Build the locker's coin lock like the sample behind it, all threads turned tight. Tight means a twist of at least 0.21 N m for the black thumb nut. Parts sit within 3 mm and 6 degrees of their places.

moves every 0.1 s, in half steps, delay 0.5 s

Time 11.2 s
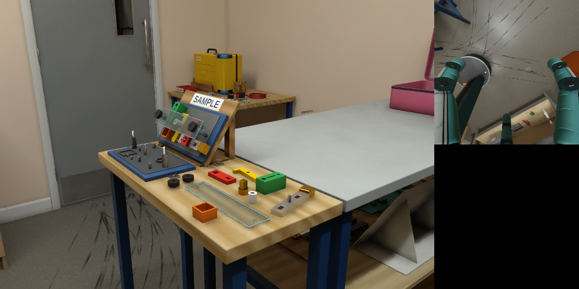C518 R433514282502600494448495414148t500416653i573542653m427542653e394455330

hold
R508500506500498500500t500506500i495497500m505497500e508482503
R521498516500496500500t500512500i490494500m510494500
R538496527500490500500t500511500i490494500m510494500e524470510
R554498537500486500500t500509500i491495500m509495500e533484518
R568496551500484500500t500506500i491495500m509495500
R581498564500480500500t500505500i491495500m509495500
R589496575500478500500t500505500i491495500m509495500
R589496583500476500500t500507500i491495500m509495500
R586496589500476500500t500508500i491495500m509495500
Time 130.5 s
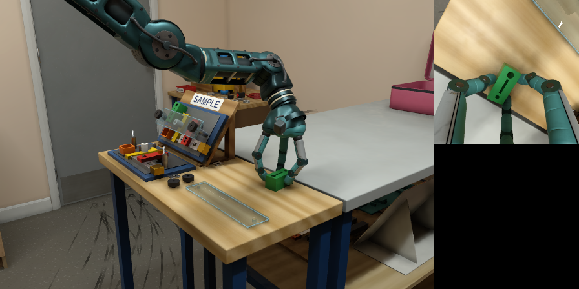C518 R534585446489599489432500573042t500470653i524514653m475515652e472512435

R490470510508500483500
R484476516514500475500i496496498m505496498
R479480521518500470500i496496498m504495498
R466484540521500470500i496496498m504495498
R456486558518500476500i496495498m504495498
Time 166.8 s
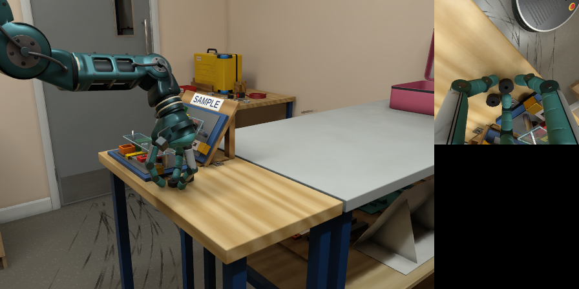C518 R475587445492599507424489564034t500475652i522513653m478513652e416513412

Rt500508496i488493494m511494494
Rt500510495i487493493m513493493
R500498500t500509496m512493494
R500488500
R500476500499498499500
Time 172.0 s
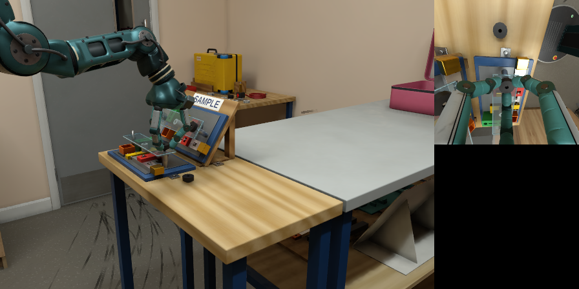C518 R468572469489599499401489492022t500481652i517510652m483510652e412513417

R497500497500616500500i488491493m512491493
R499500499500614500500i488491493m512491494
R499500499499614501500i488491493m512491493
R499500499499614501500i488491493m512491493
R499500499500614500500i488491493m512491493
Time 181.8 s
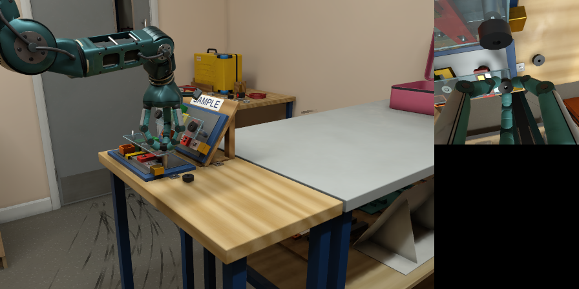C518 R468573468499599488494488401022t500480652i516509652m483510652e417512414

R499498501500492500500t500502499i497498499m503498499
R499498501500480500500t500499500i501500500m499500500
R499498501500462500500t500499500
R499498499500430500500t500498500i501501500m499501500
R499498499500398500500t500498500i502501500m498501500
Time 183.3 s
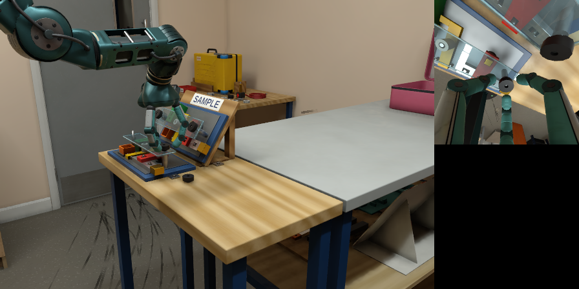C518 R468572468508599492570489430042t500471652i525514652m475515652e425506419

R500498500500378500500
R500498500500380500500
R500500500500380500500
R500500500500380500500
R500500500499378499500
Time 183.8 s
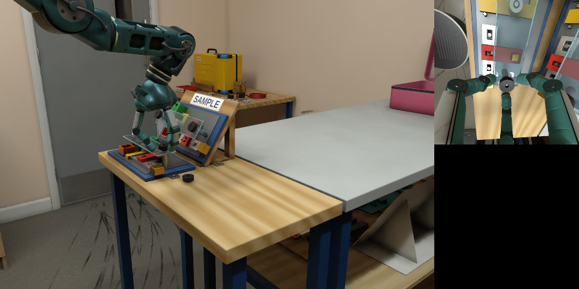C518 R468573468511599503594489531042t500471652i526515652m474515652e432494429

R500500500499378499500
R500502500499380499500
R500500500500380500500
R500500500500378500500
R501500499500378500500
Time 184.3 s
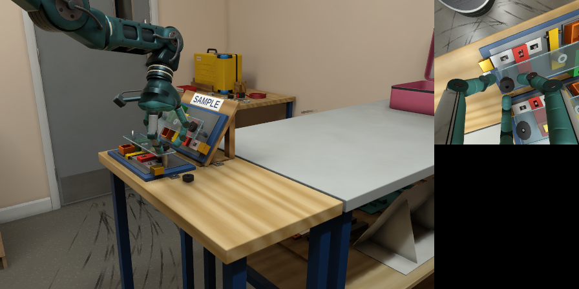C518 R468572468503599511526489596042t500471652i526515652m474515652e427496432

R500500500500380500500
R500500500501380499500
R500502500501380499500
R500500500501386499500
R501500499501428499500
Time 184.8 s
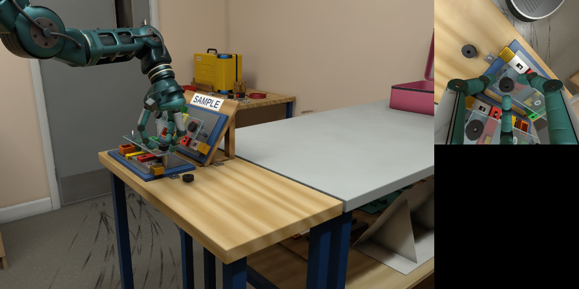C518 R468572468492599507426489566042t500471652i526515652m474515652e416507425

R501500499501472499500
hold
hold
Rt500502500i498499500m502499500
R500500500499502501500t500507500i493496500m507496500
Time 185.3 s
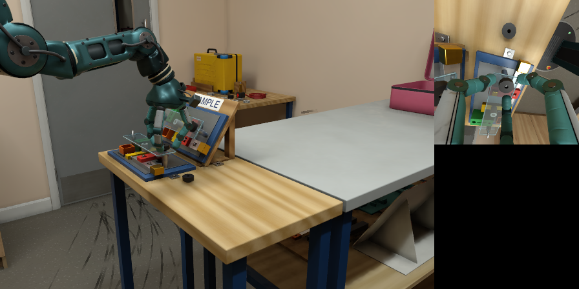C518 R468572468490599495411489456042t500471652i526515652m474515652e412514415

R500500500499506501500t500511500i490494500m510494500
R500500500500510500500t500511500i490494500m510494500
R500502497500520500500t500501500i497498499m503498499
R500502497500538500500t500504498i494497497m507496496
R500502497499572501500t500508496i490494494m511493493
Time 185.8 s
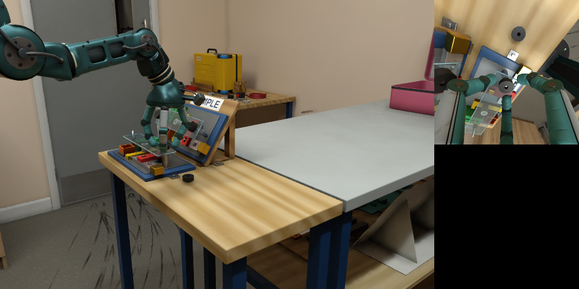C518 R468572468491599495417490445040t500472652i525514652m475514652e412514414

R500500497499602501500t500507497i494496497m508495496
R500500497499616499500t500507497m508495496
R500500497499620499500t500508496i493496496m510494495
R499500499499622499500t500508496i492495495m512493494
R500500500500622500500t500509496i491495495m512492494
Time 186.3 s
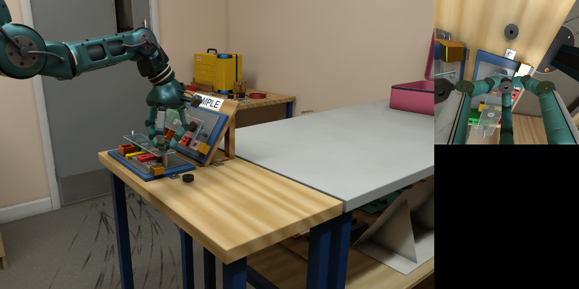C518 R468573468490599497407489465023t500479652i516509652m482510652e412514415

R501500499500622500500
R501498499500620500500m512492494
R501498499499622501500m512492494
R501498499499622501500
R501498499500622500500
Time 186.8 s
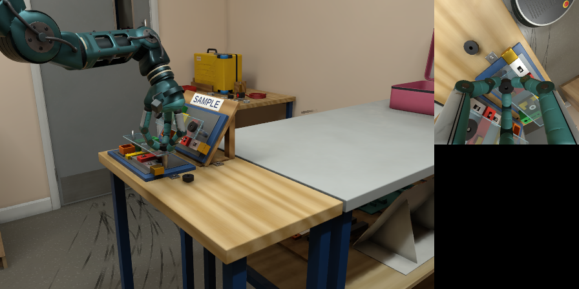C518 R468573468492599507424489564022t500480651i515509651m482510652e416508424

R501498499501620501500m511492494
R501498499501622501500
R501500499503622500500
R501500499503622500500i490494495m510493494
R501500499503622500500m510493494
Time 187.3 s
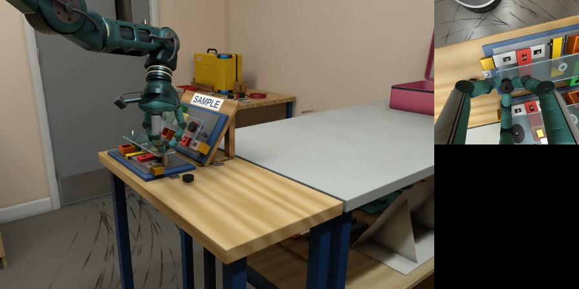C518 R467573468502599510512490599022t500480651i516509651m483510652e426496433

R501500499503622500500m510493494
R503500500503622500500i490493495m510493495
R503500500503622500500i490493495m510493495
R503500497503624500500i490493495m510493495
R503500497501624499500i490493495m510493495
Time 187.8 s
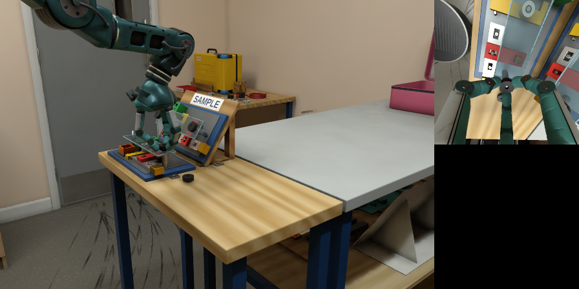C518 R467573468511599502596489525022t500480651i517510651m483510651e432493430

R503500497501624499500i490493495m509493495
R503500497501622499500i491493495m509493495
R501500496503622497500i491494496m509493495
R501500496501622496500i491494496m509493495
R501500496501614496500i492494496m510492495
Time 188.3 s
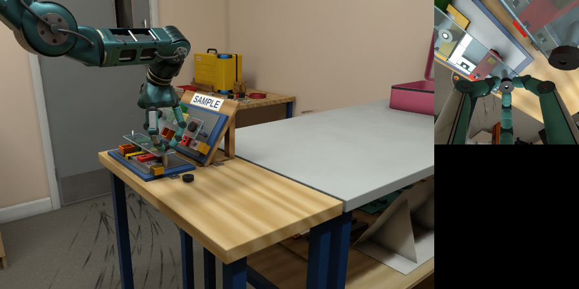C518 R468573468506599491565489425022t500480652i516509651m484509651e426505420

R501500499503572497500i492494496m510492495
R501500499501528499500i492494496m510492495
Ri492494496m510492494
Ri492493496m510491494
Rt500507497i494495497m508493496
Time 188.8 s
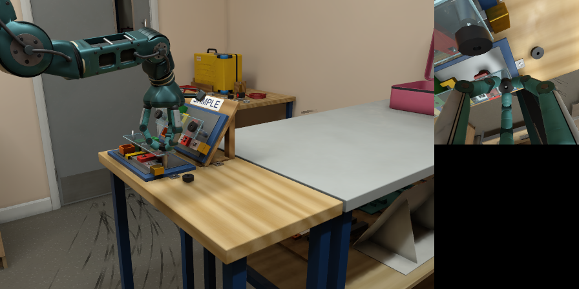C518 R468573468495599489463488408022t500480652i516509651m483510651e416513414

R499498499501496499500t500502499i498498499m503498499
R499498499501490499500t500499500i501500500m499500500
R501498499501480499500t500499500m499501500
R500498500501462499500t500499500i501501500m498501500
R499498499500428500500t500498500i502501500m498501500
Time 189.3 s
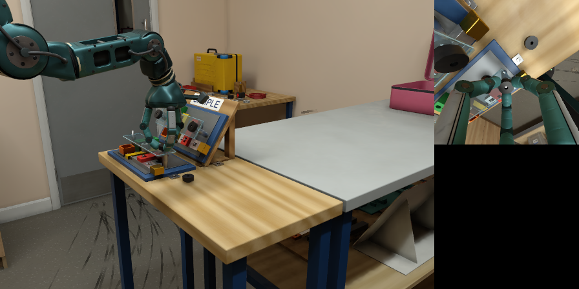C518 R468573468493599491443489418022t500480651i516509651m483510652e414514414

R499496499500398500500t500494500i506504500m495503500
R501498501501382499500t500492500i507504500m494503500
R501500501501380499500t500494500i506504501
R501498501500378500500t500498500m497502500
R499498501501378501500
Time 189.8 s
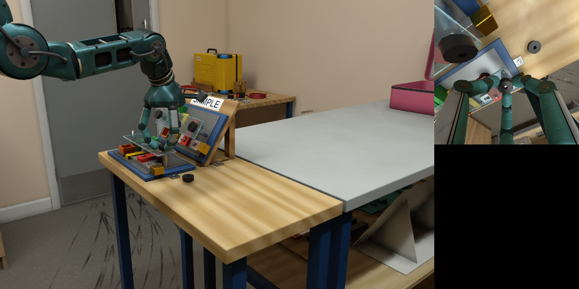C518 R468573468495599491456489411026t500477652i517510652m481511652e414514413

R500498500501378501500i501501500
R500500500500380500500
R500500500500380500500
R500500500499378501500
R500498500499378501500
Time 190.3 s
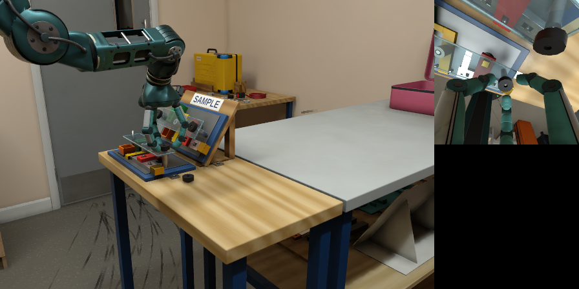C518 R468572468507599491562489423042t500469652i525514652m475515652e422508417

R500498500500380500500
R500498500500380500500
R500500500500378500500
R500498500500378500500
R500500500499380499500
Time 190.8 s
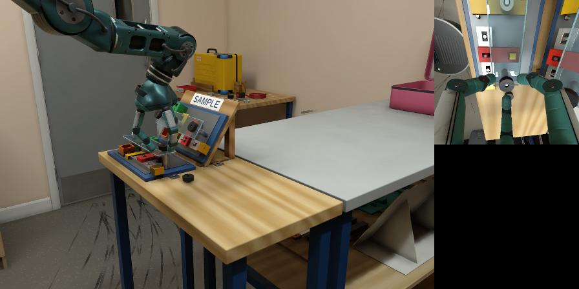C518 R468573468510599502597489521043t500470652i525515652m474515652e431496427

R500500500499380499500
R500500500500378500500
R500500500500378500500
R500500500499378499500
R500502500499380499500
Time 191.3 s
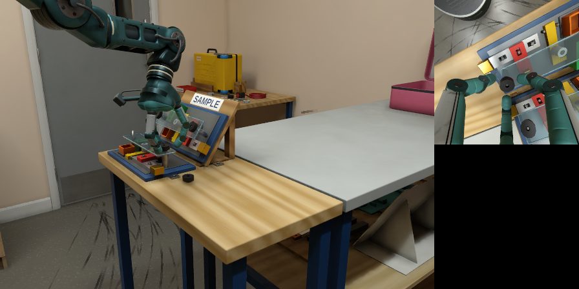C518 R468572468503599511526489596043t500470652i525515652m474515652e429494433

R500502500500380500500
R499500499500380500500
R499500499501378499500
R500500500501378499500
R501500501500388500500
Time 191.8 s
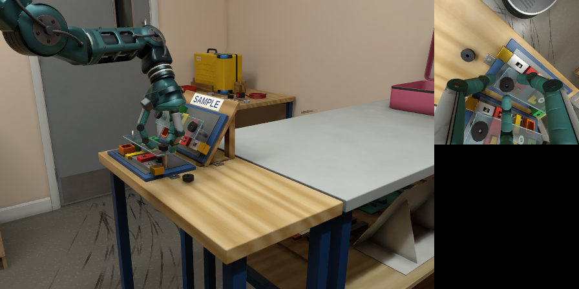C518 R468572468492599507425489566043t500470652i525515652m474515652e418505427

R503500500500428500500
R503500500501472499500
hold
hold
R499500499
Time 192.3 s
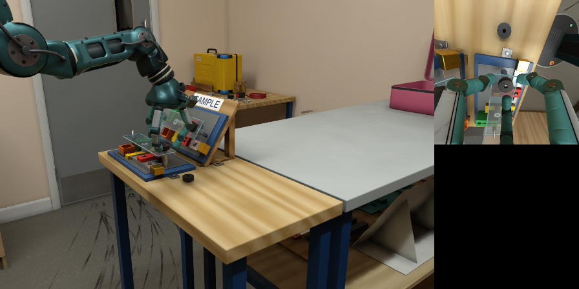C518 R468572468490599496407489464043t500470652i525515652m474515652e412513417

hold
Rt500505500i496497500m504498500
Rt500510500i491495500m509495500
R499502499499504501500t500511500i490494500m510494500
R499502499500508500500t500506500i496498500m505497500
R500502500500516500500t500503499i495497498m505497498
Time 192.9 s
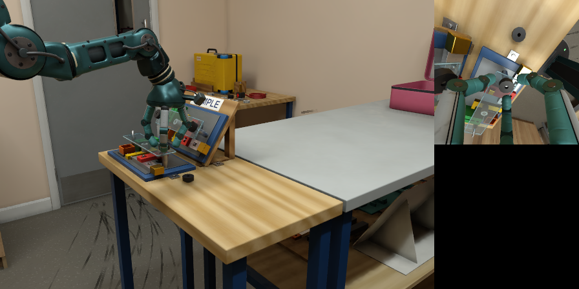C518 R468572468492599495417490445043t500470652i525515652m474515652e412514415

R500502500500526500500t500505497i492496495m508495495
R500502500500552500500t500508496i490494494m511494494
R500502497500588500500i491495495
R501500499499612501500t500506498i494497498m507496497
R501500499499620501500i494496497m508495496
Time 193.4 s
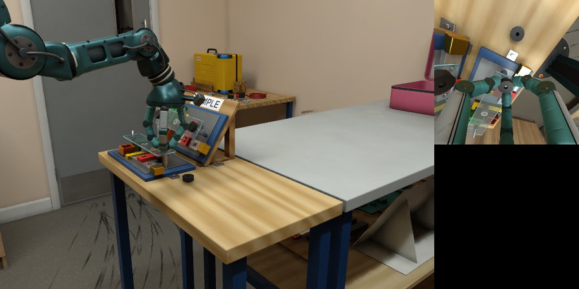C518 R468573468491599495416490447025t500479653i517510653m482511653e412514415

R501500499500622500500t500507497i492495496m510494495
R500500497499622499500t500508496i491494495m511493494
R501500499500620500500t500509496i490494495m512493494
R501500499500620500500
R500500497499622501500
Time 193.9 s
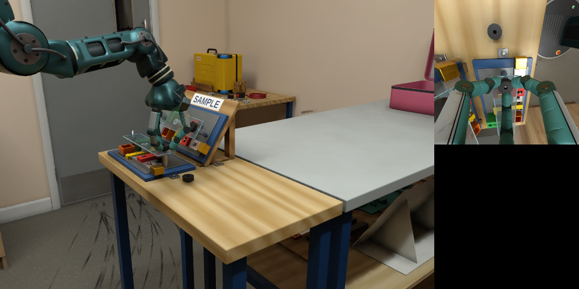C518 R468573468489599500401489493022t500480652i515509651m483510652e413512419

R500500497499622501500m511493494
R500500497501622501500
R500500497501622501500
R500500497501622501500
R500500497501622501500
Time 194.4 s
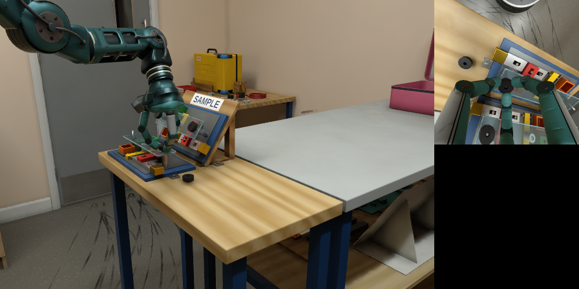C518 R467573468496599510458489590022t500480651i516509651m483510651e420503429

R500500497501622501500
R500500497501622501500
R500500497503622500500
R500500497504622501500
R500500497504624501500
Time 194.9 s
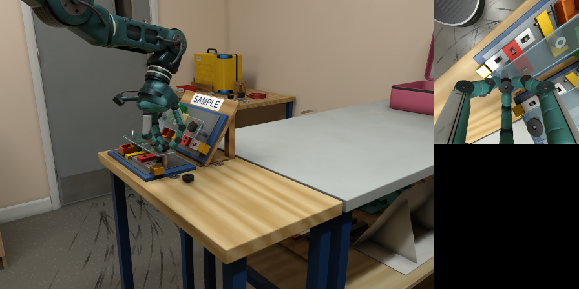C518 R467573469508599508561489578022t500481651i516509651m483510651e430492433

R500500497503624500500
R500500497501622499500
R500500497503622500500m509494495
R500500497503624500500
R500500497501622499500
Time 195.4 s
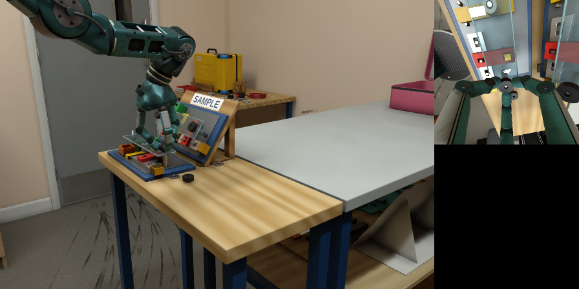C518 R468573469511599497598489481022t500480651i516509651m483510651e430499425

R500500497501622499500
R499500499503622497500i491494495m509493495
R500500500503596497500i491494495m509493495
R500500500503548497500i492494495m509493495
Ri492493495m509493495
